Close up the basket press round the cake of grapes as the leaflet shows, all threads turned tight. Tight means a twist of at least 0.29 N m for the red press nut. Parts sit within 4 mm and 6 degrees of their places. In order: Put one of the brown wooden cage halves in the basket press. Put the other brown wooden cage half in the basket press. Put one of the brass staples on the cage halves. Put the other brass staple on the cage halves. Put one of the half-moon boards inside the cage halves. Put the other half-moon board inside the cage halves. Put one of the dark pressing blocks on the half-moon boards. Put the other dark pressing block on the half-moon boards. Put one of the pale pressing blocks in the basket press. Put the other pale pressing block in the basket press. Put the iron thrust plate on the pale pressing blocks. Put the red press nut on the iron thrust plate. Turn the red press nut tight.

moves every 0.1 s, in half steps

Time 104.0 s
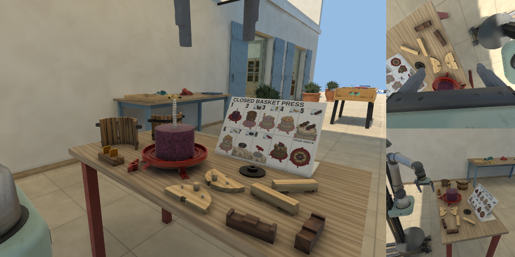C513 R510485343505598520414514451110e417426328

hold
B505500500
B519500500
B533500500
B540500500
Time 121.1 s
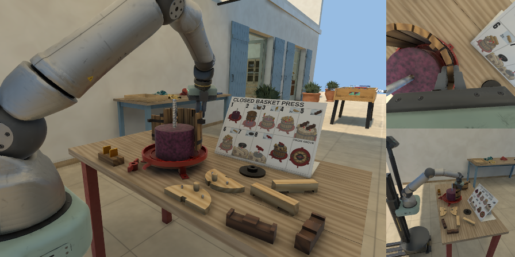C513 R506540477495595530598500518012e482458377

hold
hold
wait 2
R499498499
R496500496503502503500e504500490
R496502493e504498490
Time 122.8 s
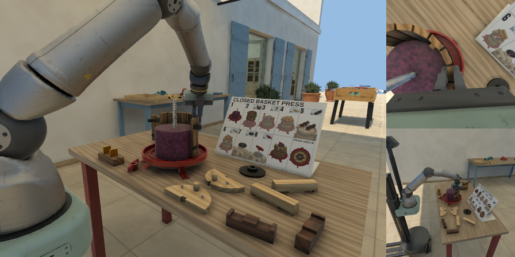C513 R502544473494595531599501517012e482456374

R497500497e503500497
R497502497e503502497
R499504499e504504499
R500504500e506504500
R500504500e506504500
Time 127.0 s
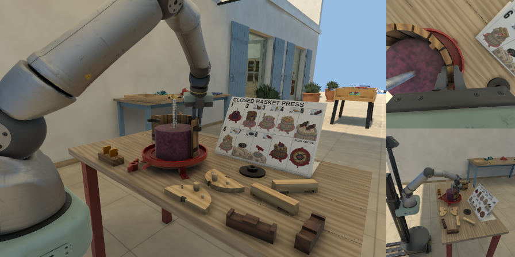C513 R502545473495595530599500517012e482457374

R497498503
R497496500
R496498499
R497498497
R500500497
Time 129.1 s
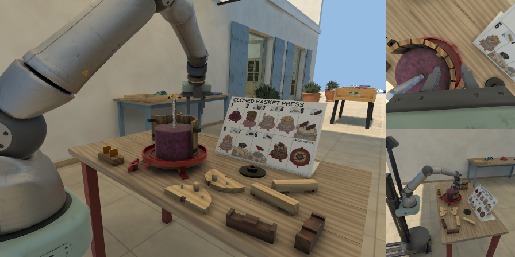C513 R500534478498594533599498512044e478453374

R463470586516526490500
R459480598519528490500
R458484601521528491500e454502559
R458488601521528491500e451506561
R457494600523528492500
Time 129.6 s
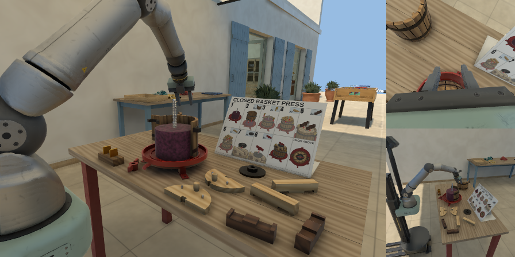C513 R488529505517586548598490484044e465452390

R457506600524526493500
R460520597524526493500
R461530595526524495500
R460534594527522496500
R463538591527522496500
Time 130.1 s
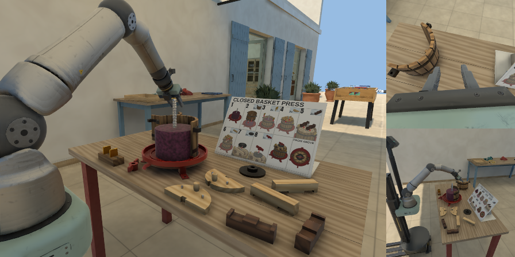C513 R477536532533572561591493460044e448460410

R462538587526520495500
R467532576524518496500
R472526563520514498500
R481522543514510497500
R490520527510506499500
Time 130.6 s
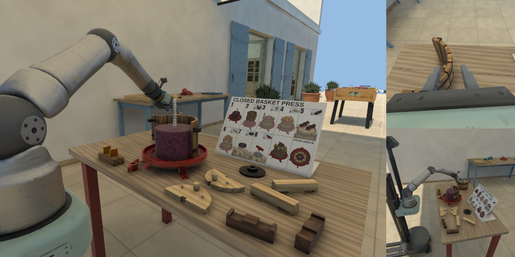C513 R469543549543560568585499447044e430476425

R497512514
hold
hold
hold
R510510510
R519520523500498500500
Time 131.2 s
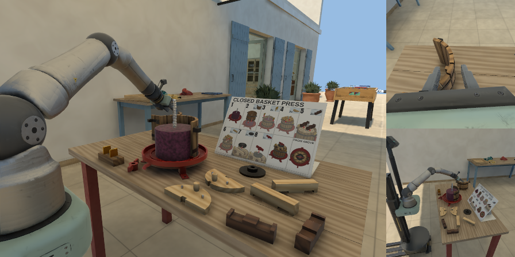C513 R469545551543559568585500447044e429480427

R523528530
R522524532
R519524531
R518524527
R514520523
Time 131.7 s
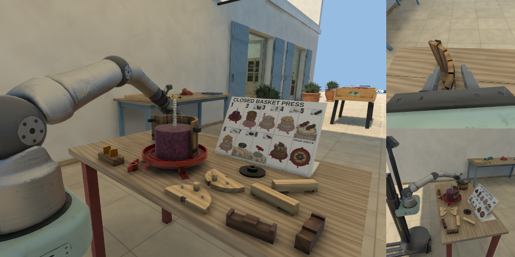C513 R475551559543559568585500447044e436496433

R510514516
R507506507
hold
hold
R500500500500500500460
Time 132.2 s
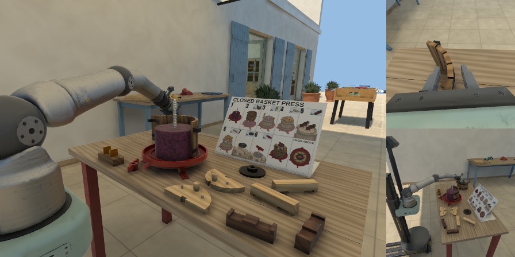C513 R477554562543559569585500447044e438502434

R500500500500500500460
R500502500500500500467
hold
R500504497
R493498487
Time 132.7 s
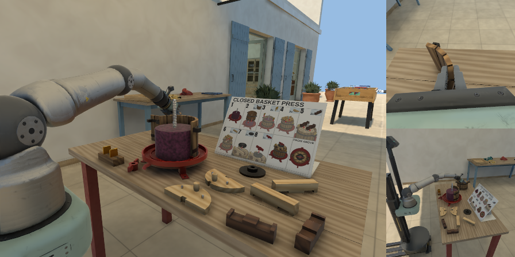C513 R477553561543559569585500447013e437501434

R484492471
R477490461
R478490457e476426478
R475496454e471436481
R478496454
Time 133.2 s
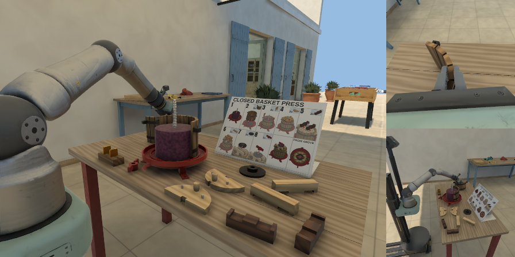C513 R471552550542559569585500447012e431483429

R477494456
R477496456
R474496456
R477496456
R477498456
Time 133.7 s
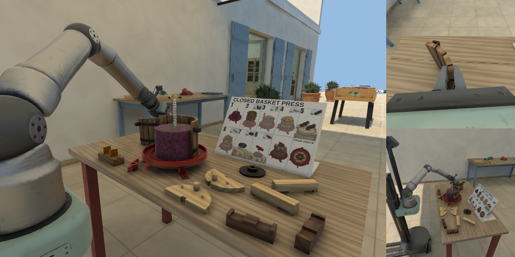C513 R465552538543559569585500447012e415472424

R477498456500500500500
R475498457
R477498456
R477500456
R478504457
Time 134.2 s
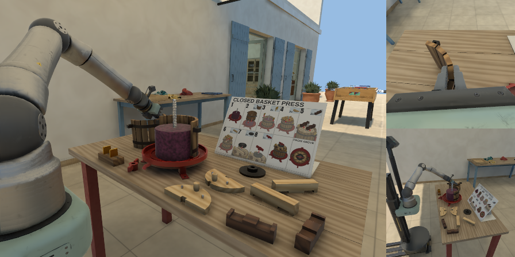C513 R459552527542559569585500448012e395471419

R481508463
R484514471
R489514483
hold
hold
R497510500
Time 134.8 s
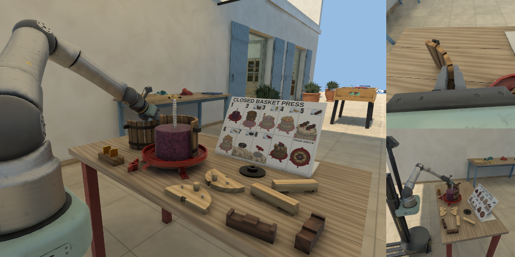C513 R456552521543559569585501447012e386472417

R500498500500500500500
hold
hold
hold
R500498500
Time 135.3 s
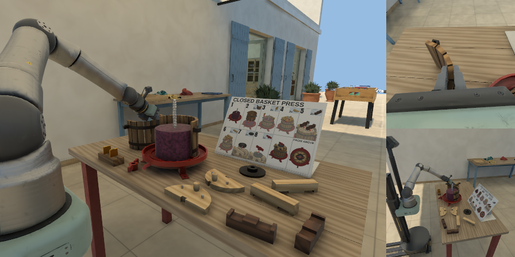C513 R456552521542559569585501447012e386471417

hold
hold
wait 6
R500500500500500500535
hold
hold
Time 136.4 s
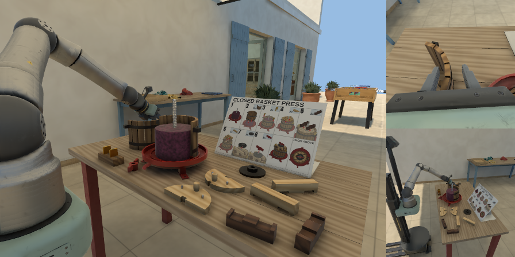C513 R456552521543559569585501447047e387471417

R497502500
hold
hold
R500484500499498499500
R500474500497498500500
R500478497493500504500
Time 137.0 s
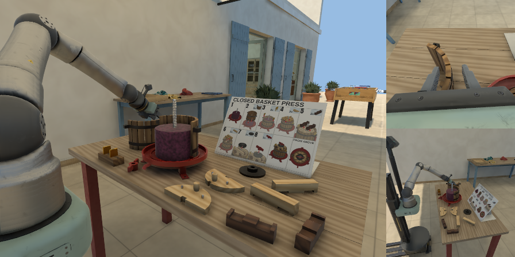C513 R456549521542559569585500447047e390467415

R496482499487502507500
R497474500484502510500e649434473
R496476499480500514500e635460479
R492490497476500518500
R489498497471500519500
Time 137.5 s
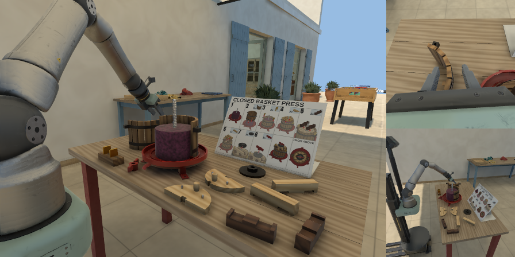C513 R455544520536574556584500446047e423454410

R490500496469500519500
R489500494468502522500
R489498494468502522500
R492498494471500519500
R494498494476500515500
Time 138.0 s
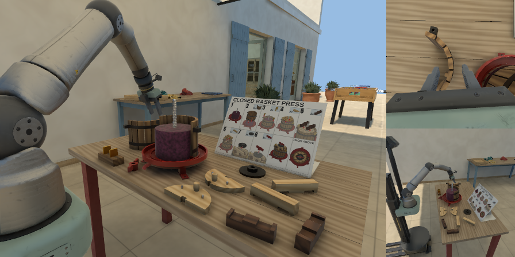C513 R453544519522592534583500445047e439461414

R496500496483502511500
R496500499487502507500
R497500497493500504500
R499500499497500503500
hold
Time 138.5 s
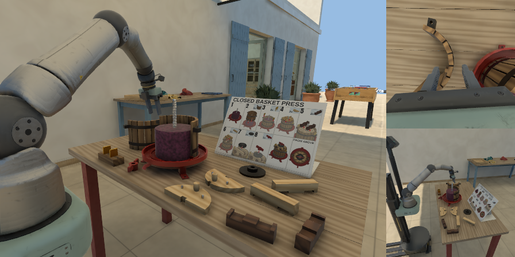C513 R452543518514597521583500444047e440466417

hold
R504516507501498499497
R510532513501496499500
R511540514500496500500
R510540513
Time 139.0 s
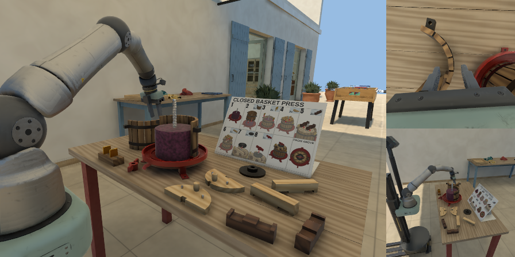C513 R453549520514597521584500446044e441470420

R505540511500498500500
R504536510
R504528507
R504522504
hold
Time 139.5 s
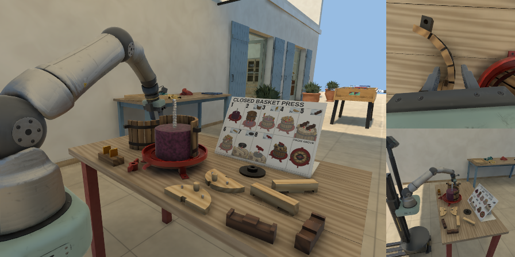C513 R455558522514597522585500447044e442476423

R500502500
hold
hold
R500500500500500500460
R500500500500500500460
R500500500500500500460
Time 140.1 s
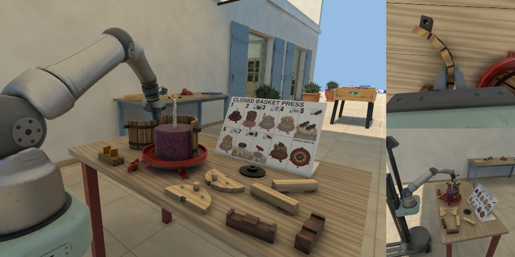C513 R455558522514597522585500447011e442476423

R500500500500500500485
R500498500
R500484500
R500468500
R499456501
R499456501
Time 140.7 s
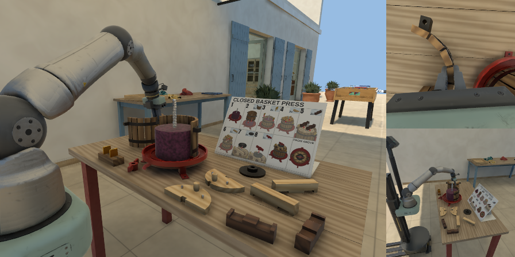C513 R455553522514597521585499447011e442474422

R499472499
R499488499
hold
hold
R490482481501506501500
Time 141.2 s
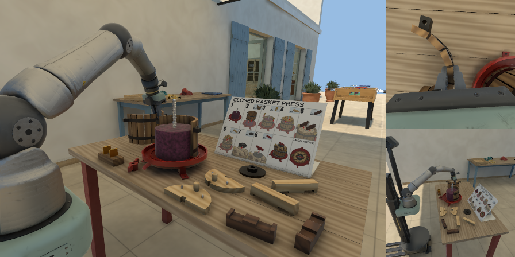C513 R455550522515597521585499447012e441473422

R478466463501514501500
R471446447501520501500
R469442439499524501500
R470438434499526501500
R473438434500526503500
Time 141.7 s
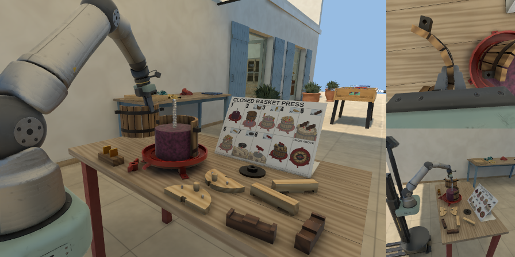C513 R447537508519596518572499431012e435456410

R477436433501526501500
R477434433501528501500
R483434433499528501500
R489434433499528501500
R490434435501528501500
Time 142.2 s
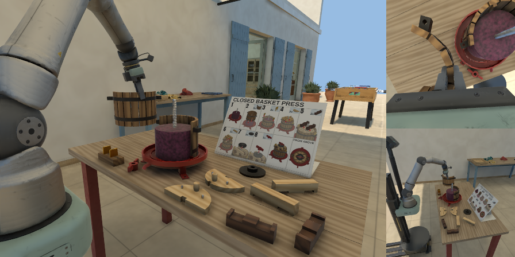C513 R442520489523597513552499414012e429441394

R494436433501530501500
R501440429501532501500
R506448428500532500500
R511462425500534500500
R520480425501538501500
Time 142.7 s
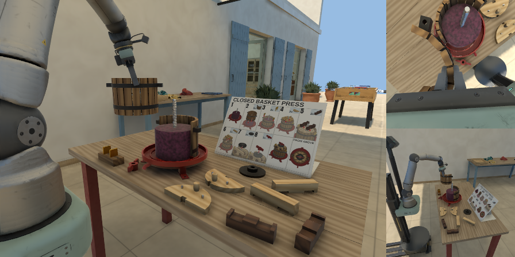C513 R442507472526596507526500404012e425432377

R528496426501538501500
R532508427501536501500
R537516431501534501500
R544520436500534500500
R549522442500534500500
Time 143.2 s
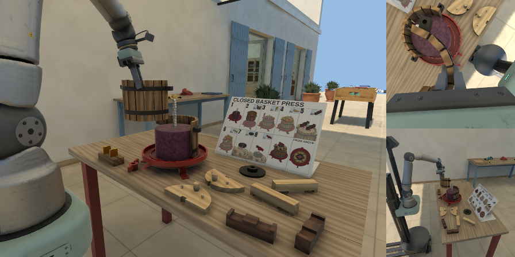C513 R453509450526597497488500401012e424428365

R551528446501530501500
R543544456501524501500
R533562468501518499500
R524576482501512499500
R519580490501508501500
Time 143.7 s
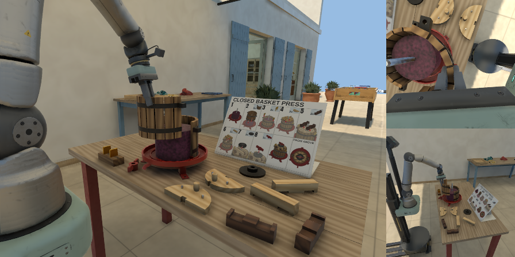C513 R463522439525596492467501406012e426429366

R518574505
R521562516500502500500
R522542523
R519524523
R511508514
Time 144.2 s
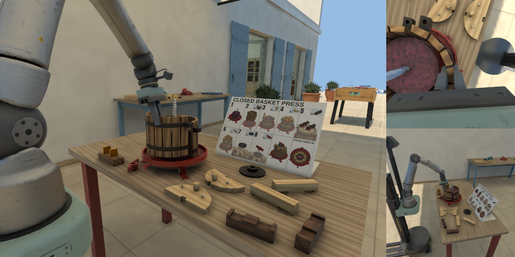C513 R469540442524596490464500407012e431433377

hold
R499496499503500500500
R499496499
hold
R501498504
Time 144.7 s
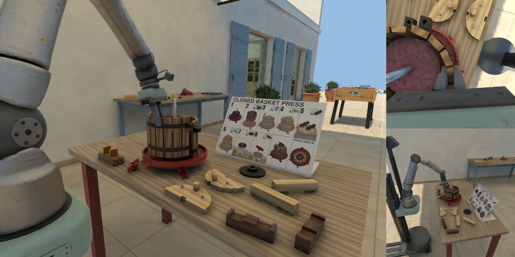C513 R470541443524597491464500407012e431433378

R504502504
R506504506503500500500
R506502506
R506502506
R504504504
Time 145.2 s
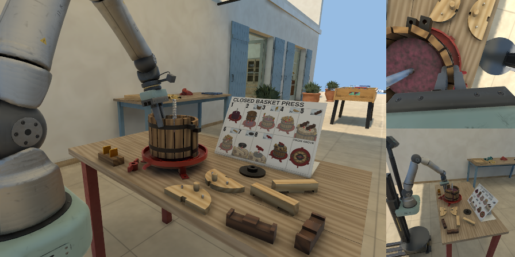C513 R471543445524597491464501407012e432434380

R504504504
R506502506
R504502504
R501502504
R501500504e510502502
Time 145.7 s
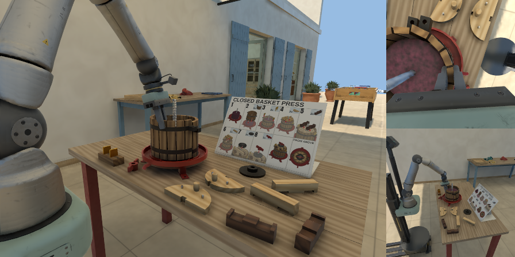C513 R473544446524597491464501407012e433435382

R501500504
R503500503503500500500
R500500503
R501502501
R500504500
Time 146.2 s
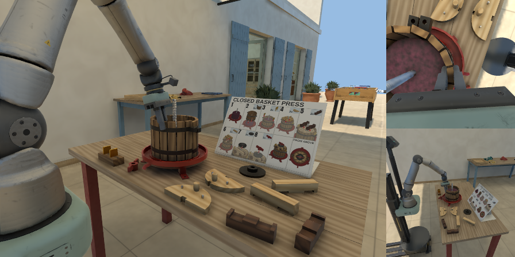C513 R473545446524597492464501407012e435435382

R500506500
R501506501
hold
R500496500
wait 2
R500496503
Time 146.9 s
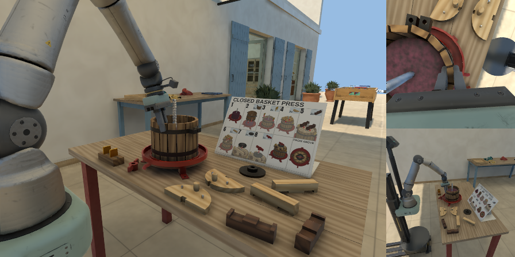C513 R473547446524597492464501407012e435436383

hold
hold
hold
R501500501501500499520
hold
hold
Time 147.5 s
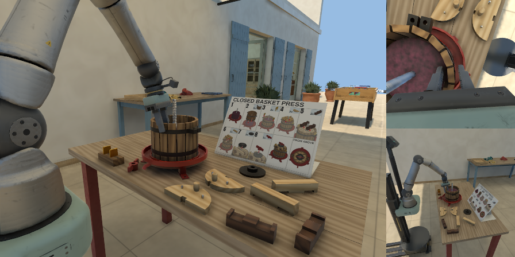C513 R473547447525597492465501406032e435436383

hold
hold
hold
R500476500
R497454500
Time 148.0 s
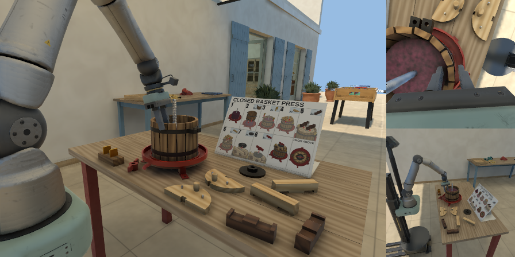C513 R473543447525597492464502407032e434435382

R489444503500494500500
R474448508500486503500
R445466517500470503500
R420486524500456503500
R410506528500450503500
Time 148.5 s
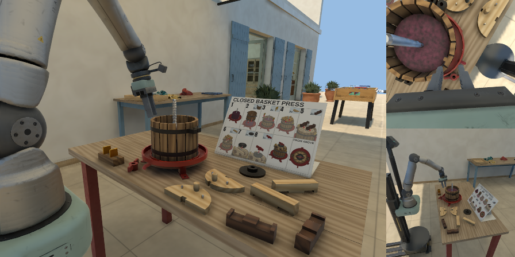C513 R462534450524597498486501401032e430432375

R410520528501448501500
R410536528501450501500
R412546527500452500500
R415548527501452499500
R415550527503452497500
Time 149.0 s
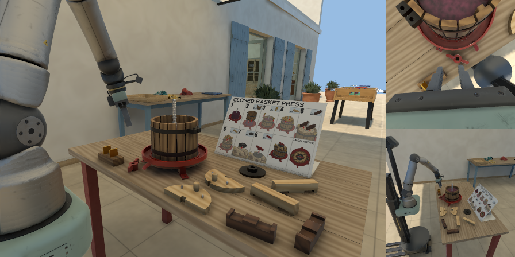C513 R434545459522597511538502408032e426433379

R417548527501452496500
R419548525501454496500
R429542521503462494500
R442534517503468494500
R456526515501476496500
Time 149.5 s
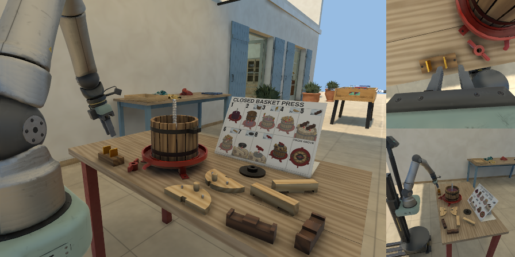C513 R416556464521596520568500427032e420438389

R470518509501482499500
R484508507
R496500501500498500500
hold
hold
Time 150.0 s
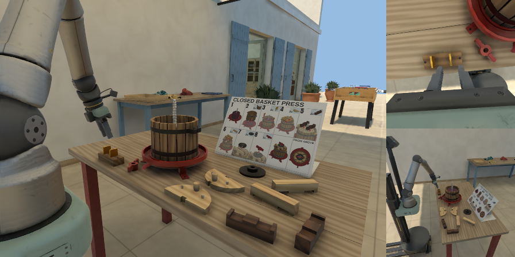C513 R412558466521595522574500433032e419439391

R504518504500498500500
R508536509500496500500
R508544511500494500500
R508544511
R508544511500498500500
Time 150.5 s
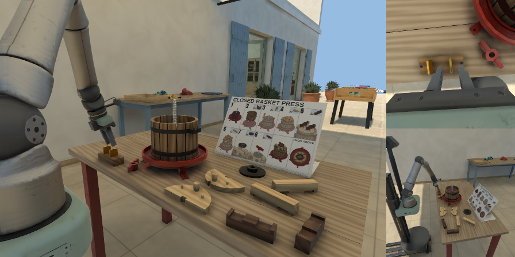C513 R414569468520595523576500435032e418443397

R507540510500498500500
R507530507
R506522506e504512516
R503512503
hold
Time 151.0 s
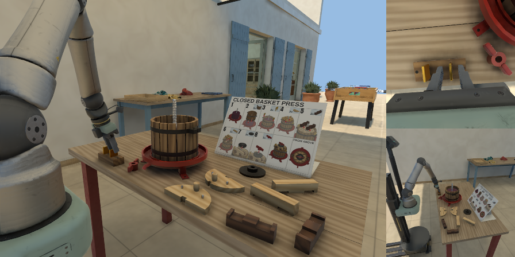C513 R415575470520595523576500436032e418447403

hold
R500500500500500500468
R500500500
hold
hold
R500496500
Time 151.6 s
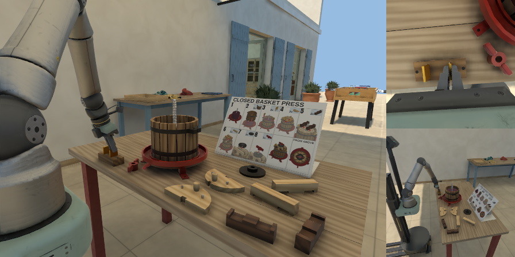C513 R415575470520595523576500436005e418447403

R500482500
R500468500
R500464500
R500466500
R500478500
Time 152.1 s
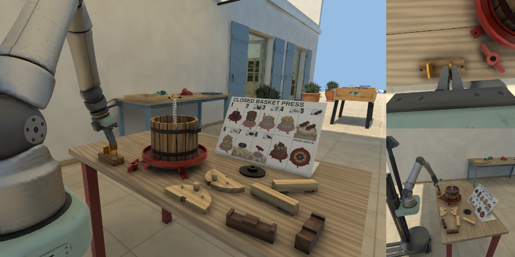C513 R415569470520595523576500436005e420444399

hold
R500500500
hold
R500496500
R506480503
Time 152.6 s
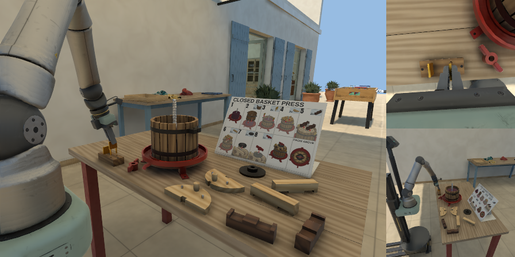C513 R415566470520595523577500436005e420443398

R517460506
R538442513
R556430521
R565426524
R566426525
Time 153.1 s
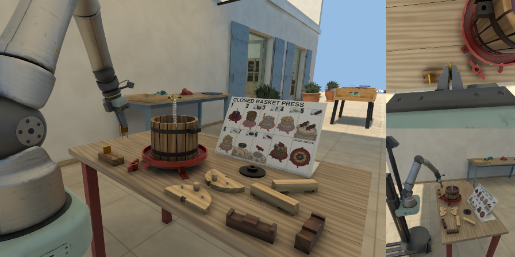C513 R429548475520595523576500436005e427439390

R567426527
R569424525
R570426527
R572430528503502500500
R574440528
